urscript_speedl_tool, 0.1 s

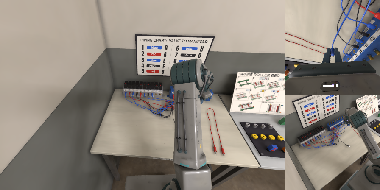R 410 592 600, 24 97 8, -32 0 95, 12. Base. Camera 706, 0 66 75, 100 0 0

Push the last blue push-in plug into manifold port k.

speedl(in_tool([-0.155, 0.003, 0.022, -0.36, -0.09, -1.28]), a=5)
rq_move(255)
set_base([0.000, 0.000, 0.00])
